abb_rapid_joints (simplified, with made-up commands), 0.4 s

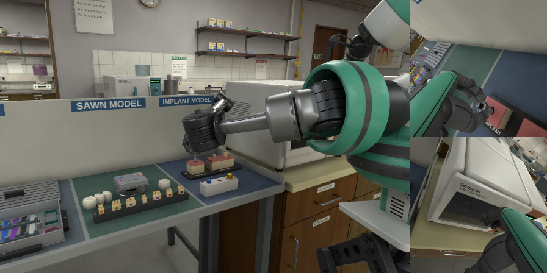R joints 118 35 -76 120 -97 101 -96, 392 -30 333, 0 0 -100, 100 0 0, 96, tips 15 -12 123, 21 106 124, 4 106 125, -13 107 122, -28 104 102. L joints 63 59 -54 92 38 -106 100, 525 443 102, 0 -1 -100, -15 -99 1, 15, tips 16 -34 124, 24 -64 125, 6 -64 124, -10 -43 56, -22 -42 51. Torso joints 278. Base. Camera -468 551 411, 96 -14 -24, -14 -99 2
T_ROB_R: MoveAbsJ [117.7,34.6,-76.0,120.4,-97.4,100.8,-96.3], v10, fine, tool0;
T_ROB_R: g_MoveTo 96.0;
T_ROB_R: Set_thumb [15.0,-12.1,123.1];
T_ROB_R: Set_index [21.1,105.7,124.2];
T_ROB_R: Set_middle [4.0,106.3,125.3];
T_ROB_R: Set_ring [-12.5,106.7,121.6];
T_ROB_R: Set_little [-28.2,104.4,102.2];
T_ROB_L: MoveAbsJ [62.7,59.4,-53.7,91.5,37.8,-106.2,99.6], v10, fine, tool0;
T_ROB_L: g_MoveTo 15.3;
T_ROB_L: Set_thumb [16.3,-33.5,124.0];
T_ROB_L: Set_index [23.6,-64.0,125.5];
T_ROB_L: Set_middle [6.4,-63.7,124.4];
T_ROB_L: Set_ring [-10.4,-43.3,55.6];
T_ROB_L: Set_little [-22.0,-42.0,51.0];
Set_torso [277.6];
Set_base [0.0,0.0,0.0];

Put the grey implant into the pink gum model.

T_ROB_L: MoveAbsJ [61.8,59.3,-53.9,91.4,37.4,-105.3,100.1], v30, fine, tool0;
T_ROB_L: g_MoveTo 0.5;
T_ROB_L: Set_thumb [16.2,-41.0,121.8];
T_ROB_L: Set_index [22.9,-60.5,124.8];
T_ROB_L: Set_middle [6.3,-59.7,122.8];
T_ROB_L: Set_ring [-10.6,-43.7,55.3];
T_ROB_L: Set_little [-21.4,-41.2,51.3];
Set_base [0.0,0.1,0.0];
